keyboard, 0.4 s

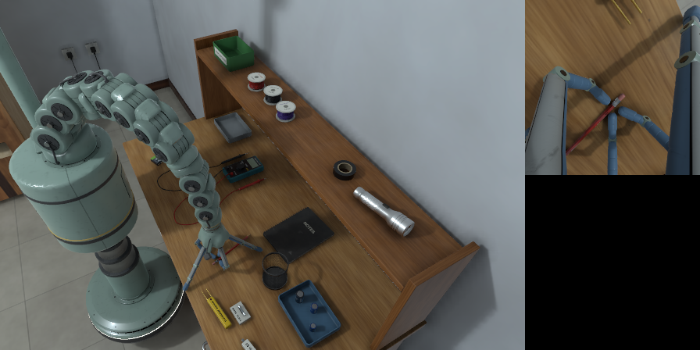R -150 1115 653, 4 100 -6, -51 7 86, 19, tips 0 -16 166, 139 -45 165, 9 13 166, -9 13 166, -137 -45 167. Camera 1861, 0 72 69, 100 0 0

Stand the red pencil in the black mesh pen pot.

> f1 x11 thumb 0 6 0 middle -4 -5 -1 ring 4 -5 -1
